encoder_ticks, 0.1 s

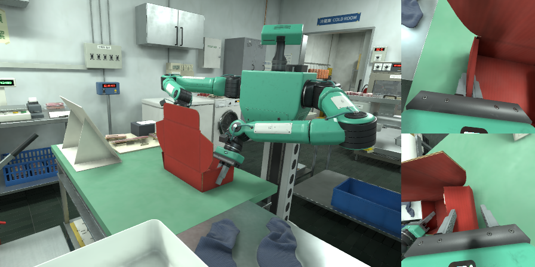R joints 93 66 -100 128 -115 54 -96, 547 -229 125, 49 30 -82, -13 -90 -41, 60. L joints 80 30 -98 111 45 -74 82, 597 53 27, 53 -8 -85, -15 -99 0, 9. Torso joints 621. Base. Camera 1260 537 427, -73 -63 -26, -66 75 4
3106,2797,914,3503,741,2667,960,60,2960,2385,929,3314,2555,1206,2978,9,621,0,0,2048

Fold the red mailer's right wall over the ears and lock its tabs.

3082,2744,916,3494,698,2674,1014,60,2958,2383,928,3309,2557,1207,2979,0,621,0,0,2048
